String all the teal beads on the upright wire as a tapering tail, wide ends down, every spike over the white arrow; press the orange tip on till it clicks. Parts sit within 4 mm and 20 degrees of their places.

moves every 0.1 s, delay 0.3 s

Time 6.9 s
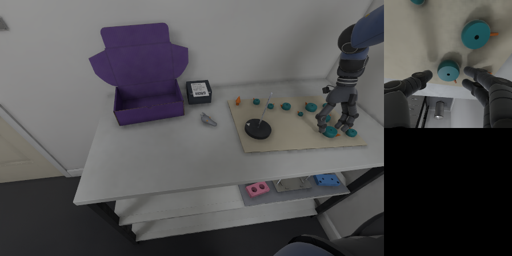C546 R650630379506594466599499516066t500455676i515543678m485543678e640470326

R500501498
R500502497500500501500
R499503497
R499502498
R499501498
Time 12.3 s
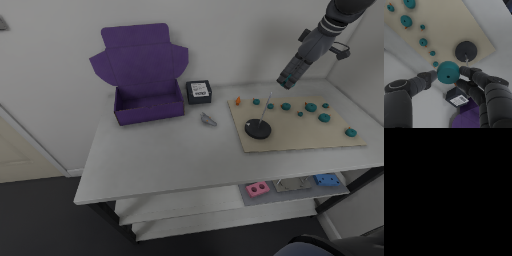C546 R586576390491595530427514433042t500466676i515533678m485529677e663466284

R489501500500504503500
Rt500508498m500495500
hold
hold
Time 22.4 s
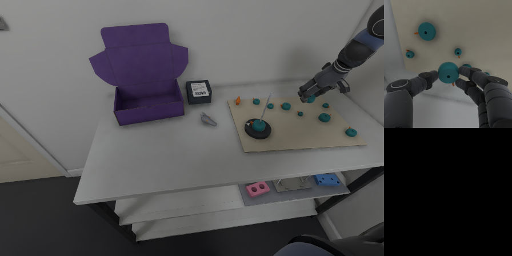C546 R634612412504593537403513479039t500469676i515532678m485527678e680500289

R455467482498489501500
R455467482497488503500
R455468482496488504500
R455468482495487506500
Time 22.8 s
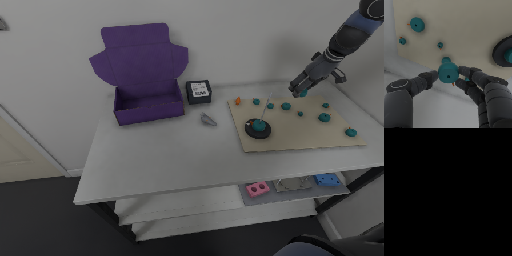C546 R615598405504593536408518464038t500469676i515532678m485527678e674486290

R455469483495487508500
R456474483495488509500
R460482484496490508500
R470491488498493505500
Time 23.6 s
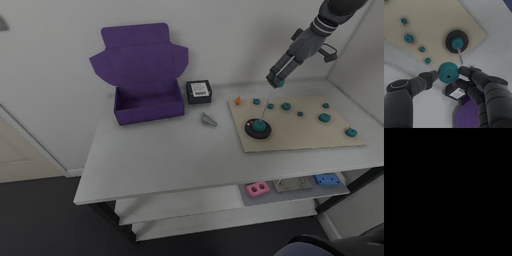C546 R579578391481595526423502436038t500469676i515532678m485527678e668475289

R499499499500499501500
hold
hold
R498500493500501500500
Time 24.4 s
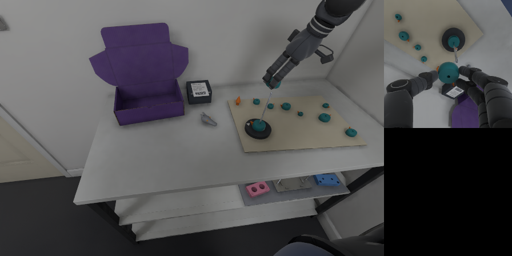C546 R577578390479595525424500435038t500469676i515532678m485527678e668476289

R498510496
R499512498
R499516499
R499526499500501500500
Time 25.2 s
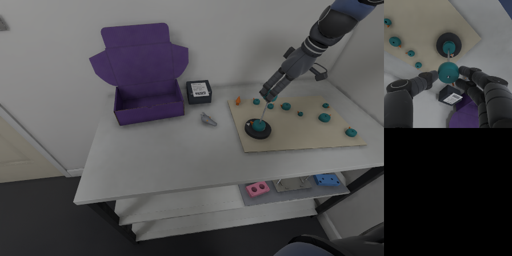C546 R575590385479595525423500436038t500469676i515532678m485527678e670481292

R499541498
R499533498
R499525498
R499516498
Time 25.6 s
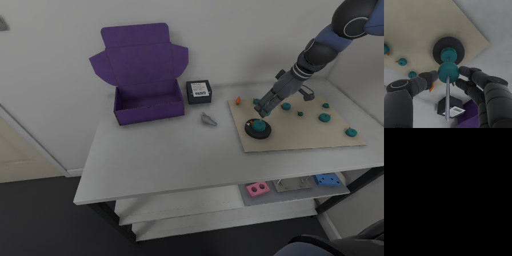C546 R575609384480595525423500436038t500468676i515532678m485527678e670488299

R499510498
hold
hold
R499499499
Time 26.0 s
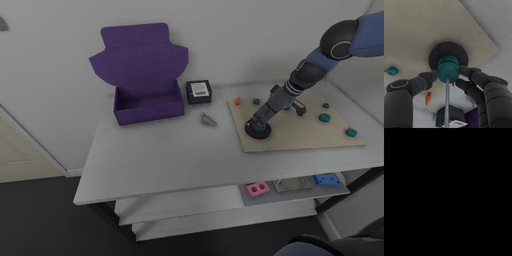C546 R575621384480595525423500436038t500468676i515531678m485527678e670492304

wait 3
Rt500507499m500496499
Rt500503499i500498499m500498499
Rt500499500i500501500m500501500
Rt500498500i500502500m500502500
Rt500498500i500503500m500503500
Rt500498500
Rt500498500i500502500m500503500
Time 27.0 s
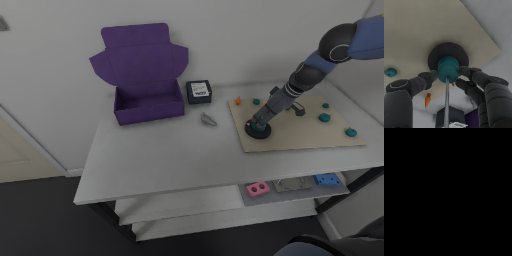C546 R575623384480595525423500436042t500466677i515533678m485528678e671493304

R502494496t500495500i500503500m500508500
R506489492t500496500i500503500
R514482487500502499500e523526475
R523477486500506498500e532544468
R534482493501514497500e526541472
R541490504501522495500e514520483
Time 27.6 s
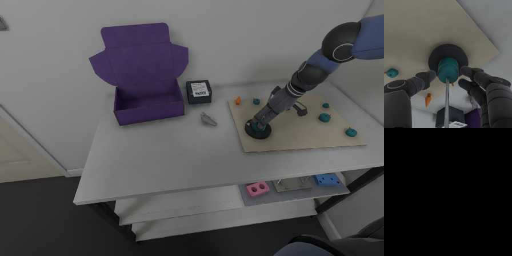C546 R577621383479595525423500436052t500462677i515536678m485536678e673494301

R546496511501527494500e506507491
R548499514501529495500e503504494
R550501514502530497500
R551501514502530498500e502499493
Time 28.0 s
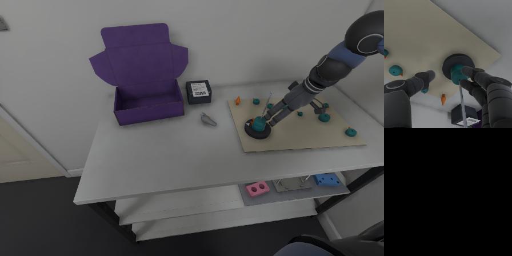C546 R590614381487595530412503452054t500461677i515538678m485538678e682509290

R552501515501530499500e497484496
R552501515501530499500e497487498
R552502515501530501500e501501497
R552503515500530502500e500499500
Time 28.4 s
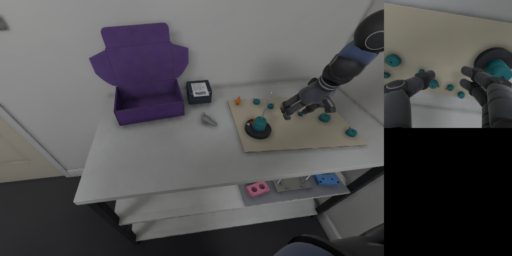C546 R612615387504594533400506493054t500461677i515538678m485538678e684511286

R553504516500530503500e497494504
R552504516499530503500
R545506513499526502500
R536509510499522502500
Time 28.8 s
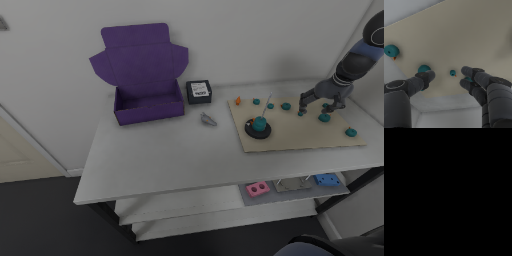C546 R635617393515595529407504536054t500461677i515538678m485538678e684508285

R522512505500516501500
R509513502501509500500
R502509499501504499500
hold
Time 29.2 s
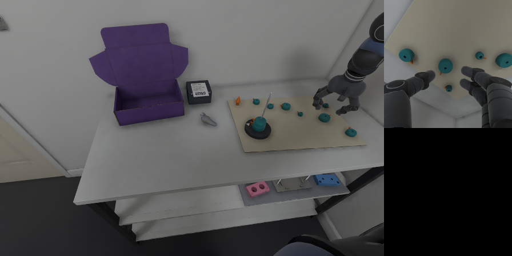C546 R655620399519596520427500568054t500461677i515538678m485538678e683507288

hold
hold
R499503500
R499507500
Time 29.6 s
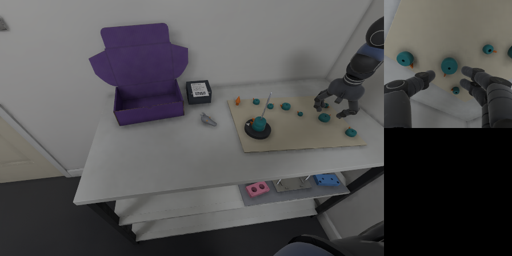C546 R657625399521596519433500574054t500461677i515538678m485538678e682508290

R499512500
R499513500t500504500i500496500m500496500
R499512499t500505500i500495500m500495500
R499508499t500505500i500495500m500495500
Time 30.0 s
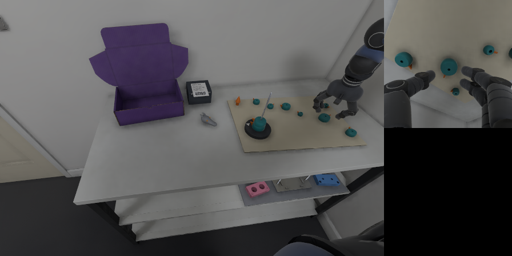C546 R657627400521596519433500574054t500461677i515538678m485538678e682509291

R499504498t500505500i500495500m500495500
Rt500505500i500495500m500495500
Rt500505500i500495500m500495500
Rt500505500i500495500m500495500
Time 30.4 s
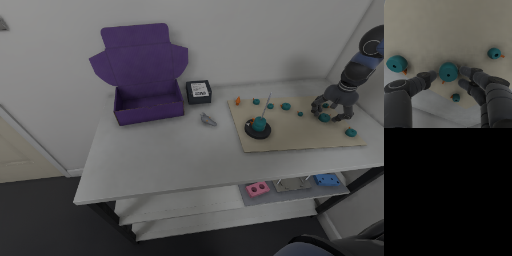C546 R657632400521596519433500574046t500465677i515533678m485534678e682511292

R499498499t500500499i500500499m500495500
Rt500499500i500501500m500495500
Rt500501500i500499500m500499500
Rt500505499i500496499m500499499
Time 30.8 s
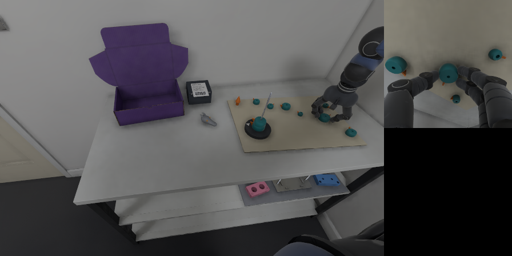C546 R657633400521596519433500574036t500470677i515529678m485528678e682511292

R499497499t500506499i500496499m500499499
R499491499m500498499
R498482499500499499500t500505498i500496499m500497499
R491470497500493498500t500506498i500495499m500496499
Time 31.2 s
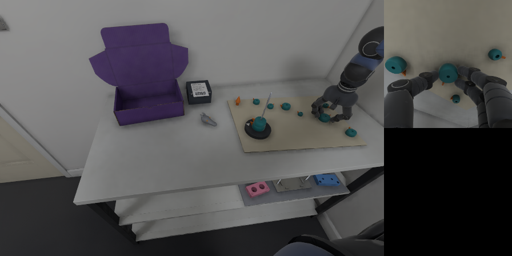C546 R657633400521596519433500574036t500469677i515529678m485526678e682511292

R483461496499485497500
R475458494498477496500m500495499
R469459493498471495500t500507499i500494499
R465460492497468495500t500508498m500494498
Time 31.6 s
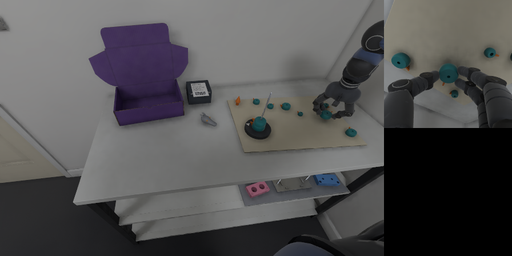C546 R655626399521596520430501571034t500471676i515529678m485526678e682508290

R464462492497468495500i500493498
R464463493497468495500
R463465492496468495500
R462466492495468496500
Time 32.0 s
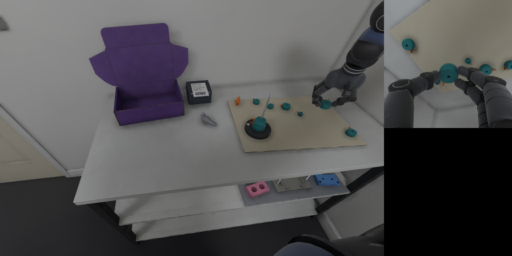C546 R643609397519595525408508538033t500471677i515529678m485526678e680498286

R460467492495466496500
R458469493495466497500
R458472493495467499500
R457476492495466500500
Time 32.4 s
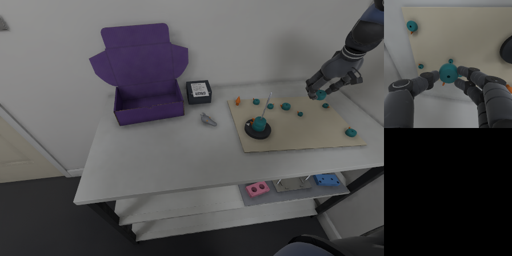C546 R628594394514595528402517491033t500471677i515528678m485525678e676487285

R457478492495466501500
R456481492494466503500
R455485492493466505500
R454490492493467508500
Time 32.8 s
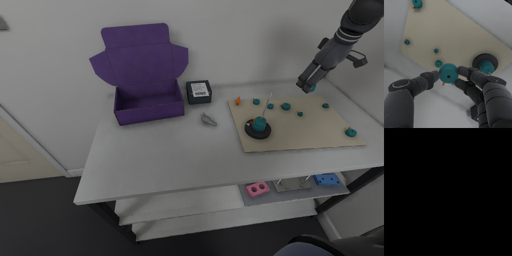C546 R610583392504597526419518444033t500471677i515528678m485525678e670477285

R454494492494468510500
R455498492495471511500
R458501493496475510500
R467503494498483507500
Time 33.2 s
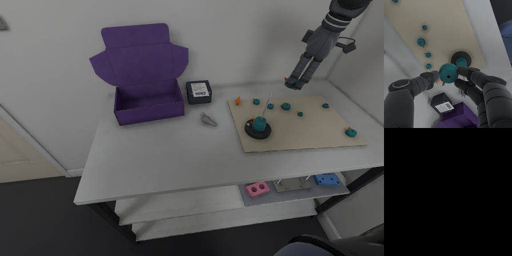C546 R590577388488598515456508411033t500471677i515528678m485525678e665471289

R478503496500491504500
R489501497
hold
hold
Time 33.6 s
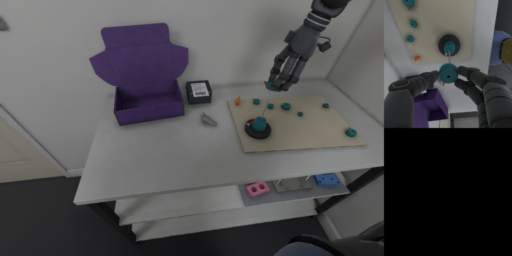C546 R573578385474597502490500400033t500471677i515528678m485525678e661470296

R499499499500500501500
R500499499
R505500499
R510502499500501500500
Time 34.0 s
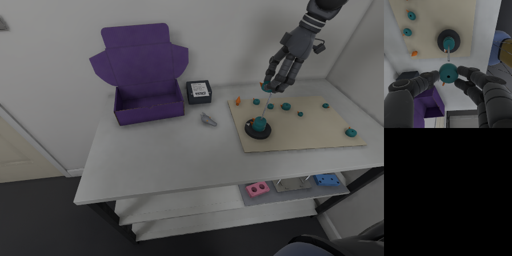C546 R571578385472596502493500400033t500471677i515528678m485525678e661471297

R511506499
R509509499
R504510499500500499500
R500511498
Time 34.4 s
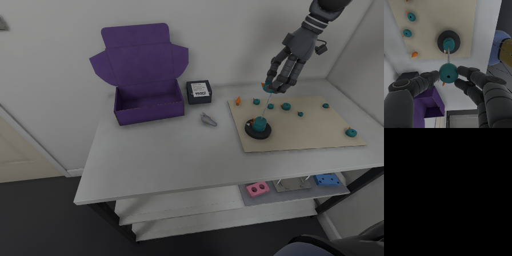C546 R573579385472596502493500400033t500471677i515528678m485525678e663472296

R499516498
R499524498
R500533499e506520512
R499539499
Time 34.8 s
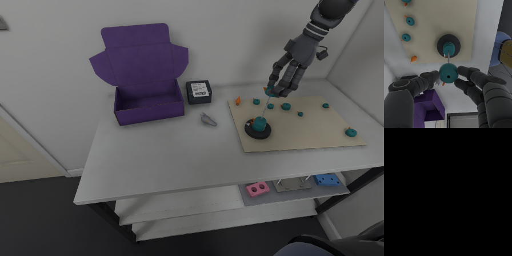C546 R575584385472596502492500400033t500471677i515528678m485525678e664474296

R499543498
R499542498
R499534498
R500526498
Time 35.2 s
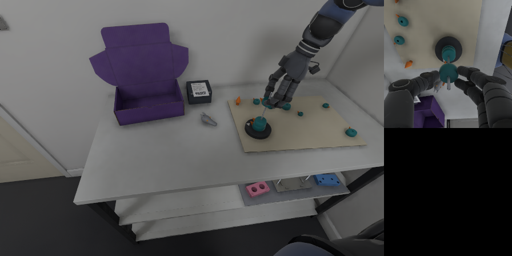C546 R575598385472596501492499400033t500471677i515528678m485525678e665480301

R500517498
R499511499
R499505499
hold
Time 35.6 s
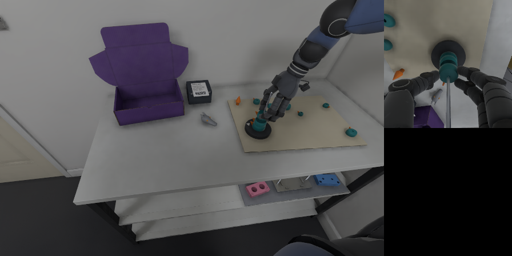C546 R575614385472596501493499400033t500471677i515528678m485525678e665486307

hold
Rt500506498i500495499m500496499
Rt500502500i500498500m500499500
Rt500499500i500501500m500501500
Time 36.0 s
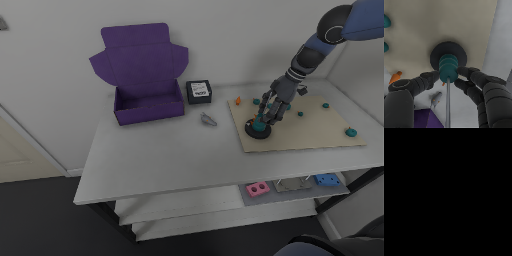C546 R575617385472596502492500400033t500471676i515528678m485525677e666487308

Rt500498500i500502500m500502500
Rt500497500i500503500m500503500
Rt500498500m500502500
R500498499t500497500i500504500m500504500
R504493498t500495500i500504500m500507500
R509488498
R518482501502501498500
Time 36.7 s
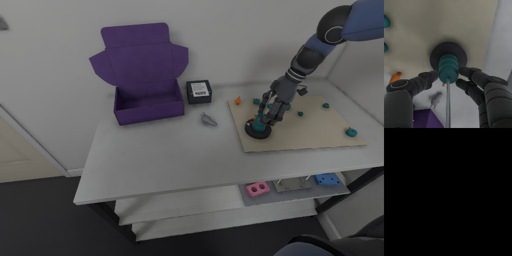C546 R575617385472596502492500400040t500468677i515532678m485528678e666487308

R526478505504503496500
R530485514509506491500
R532495525512509487500
R533503533512511487500
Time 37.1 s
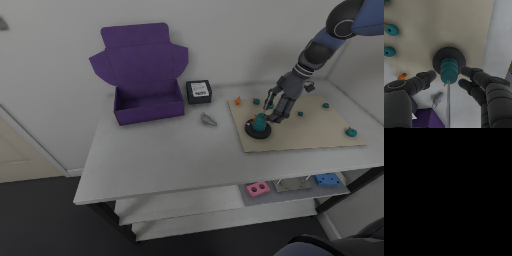C546 R582612385474596504491502400049t500463677i515535678m485535678e668487304

R534507537510511489500
R537509539505511494500
R538510540500511499500
R538512540495510504500
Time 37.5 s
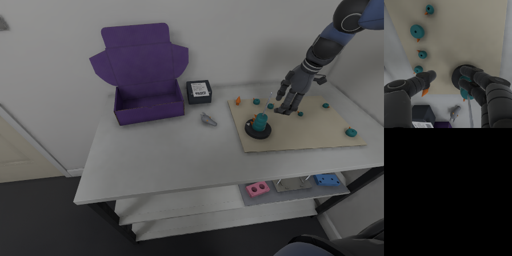C546 R596611397490597521480519404050t500463677i515535678m485535678e668484301

R536513538491509507500
R530515532489508508500
R522516525490506507500
R512515513495504504500
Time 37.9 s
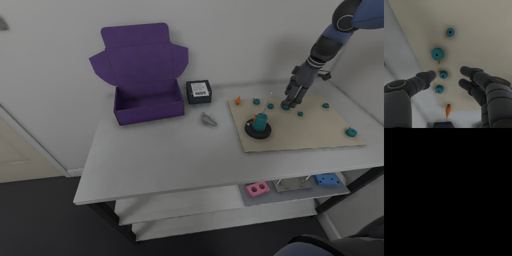C546 R613616414492598518465515407050t500463677i515535678m485535678e665486308

R504512504
R500506499501501500500
R499501498
hold
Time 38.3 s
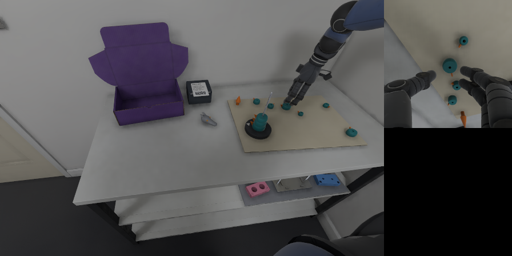C546 R621624423484599507458500409050t500463677i515535678m485535678e660490318

R499498499500500500500
hold
hold
R499502497
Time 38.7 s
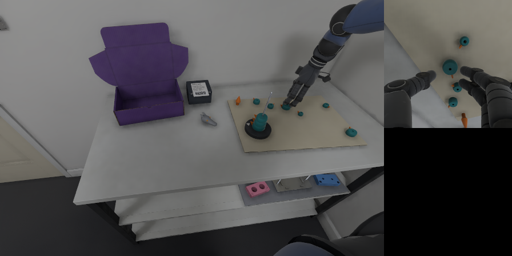C546 R621625423484598508457500410050t500463677i515535678m485535678e661491319

R499507496
R499512496e503512504
R499513497t500504500i500496500m500496500
R500512498t500505500i500495500
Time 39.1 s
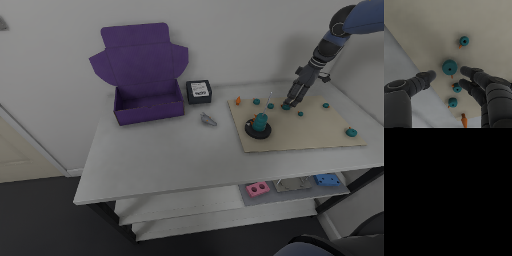C546 R621626422484598507457500410050t500463677i515535678m485535678e661491319

R500509498t500505500i500495500m500496500
Rt500505500i500495500m500496500
R499500499t500505500i500495500m500496500
R499498499t500505500i500495500m500496500
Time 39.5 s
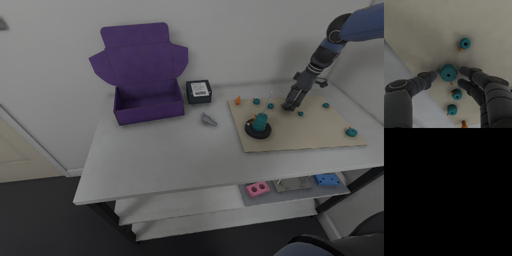C546 R621632422484598507457500410043t500467677i515532678m485532678e661495320

Rt500505500i500495500m500496500
Rt500499500i500501500m500496500
Rt500499500i500501500m500496501
Rm500496500
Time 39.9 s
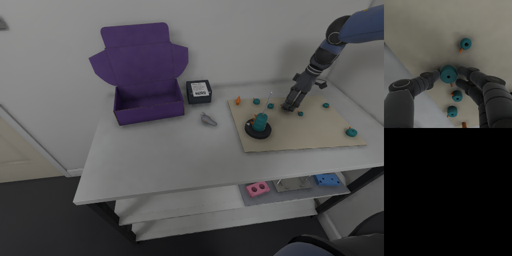C546 R621633422484598507457500410033t500471677i515527678m485528678e662495320

Rt500502500i500498500m500500499
Rt500505498i500496499m500499499
hold
Rt500505499m500497500
Rt500505499i500496499m500496499
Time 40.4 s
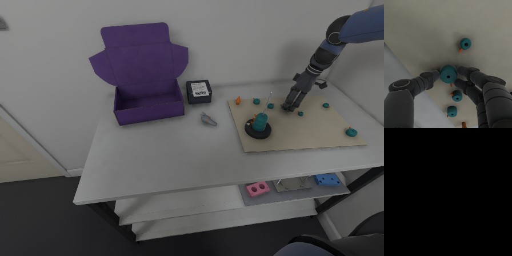C546 R621633422484598507457500410033t500471677i515528678m485524678e662495320

hold
Rt500506499i500495499
hold
R499497499
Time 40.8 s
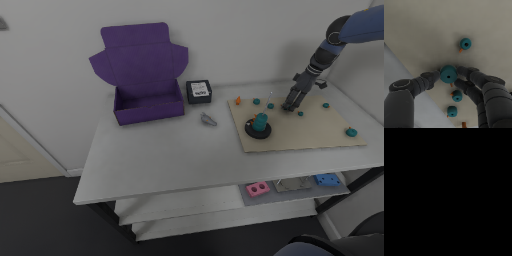C546 R621633422484598507457500410031t500472677i515527678m485525678e662495320

R499492499
R498483499
R492470501503502498500
R484459502506503495500
R474454501509505493500t500506498m500496499
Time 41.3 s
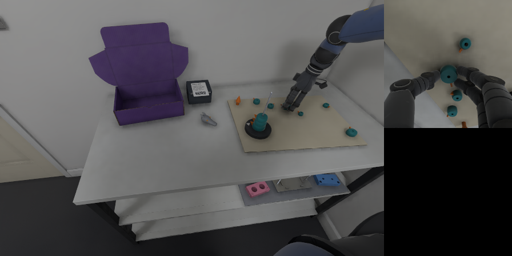C546 R621632422484598507457500410031t500473677i515527678m485524678e662495320

R466453499510507493500t500507498i500494499m500495499
R463453493509507494500t500506498i500495498m500496499
R462455487507507496500i500494498m500495499
R463458479503507499500t500507498e495482491
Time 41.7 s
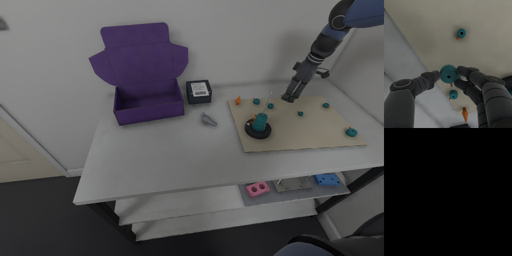C546 R615617423490598516453510412030t500473677i515527678m485524678e661487315

R464461474500506502500i500493498m500494498
R466464468497506504500t500508497
R467466464495506505500
R468468460492505506500
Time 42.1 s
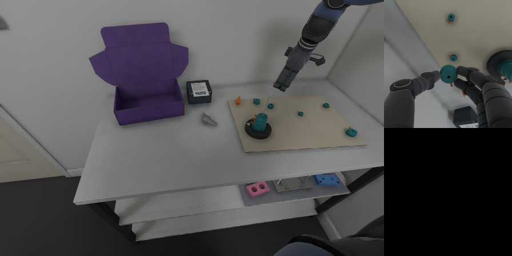C546 R599598418499596527445522420030t500473677i515527678m485524678e658477310

R469472458490505507500
R471479460490504507500
R472486464492503506500
R478494474495502504500
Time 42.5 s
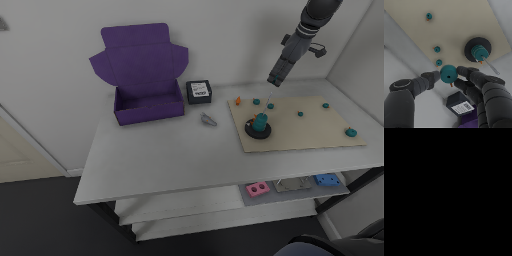C546 R585584404495597522437514424030t500473676i515527678m485524678e657470304

R484499485497501502500
R491501493
hold
hold
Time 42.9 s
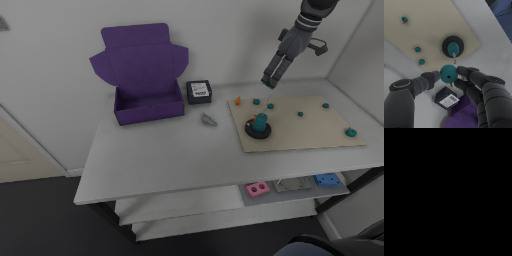C546 R574578389488598514432502427030t500473676i515527678m485524678e658468300

hold
R504500494
R507503490
R508507490
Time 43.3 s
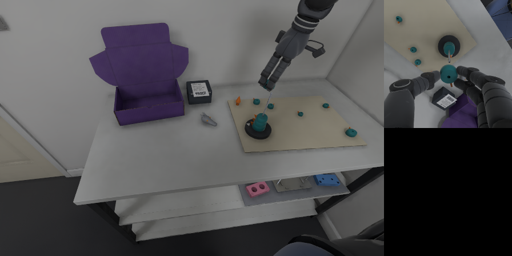C546 R572579388488598512432500427030t500473676i515527678m485524678e657468301

R505510494e509513500
R502511497e506512503
R500513498e504510505
R499521498e504512508
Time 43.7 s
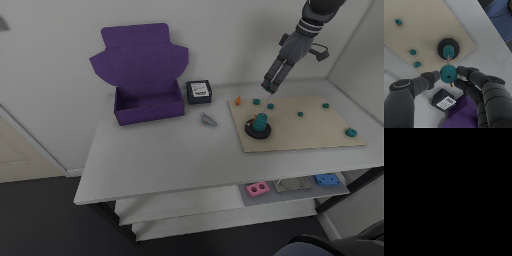C546 R574581385487598512432500427030t500473676i515527678m485524678e661471299

R499531498e504516512
R499539498e504519515
R499543498e504521516
R499538498e504520514
